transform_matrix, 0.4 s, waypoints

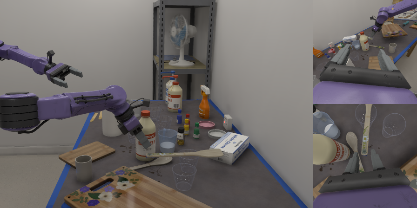R 596 -429 938, 50 -17 -85, -25 -97 4, 37. L 476 8 1108, 42 -89 -20, -87 -33 -36, 83. Camera 97 -1255 1391, 53 79 -30, 84 -55 1
right matrix: 0.830 -0.246 0.500 0.596 -0.187 -0.968 -0.165 -0.429 0.525 0.044 -0.850 0.938; gripper: 0.037
left matrix: -0.255 -0.872 0.417 0.476 -0.328 -0.327 -0.886 0.008 0.910 -0.363 -0.202 1.108; gripper: 0.083

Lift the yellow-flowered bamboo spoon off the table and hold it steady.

right matrix: 0.859 -0.108 0.501 0.529 -0.091 -0.994 -0.058 -0.387 0.505 0.004 -0.863 0.886; gripper: 0.040
left matrix: -0.255 -0.872 0.417 0.476 -0.329 -0.328 -0.886 0.008 0.909 -0.363 -0.203 1.108
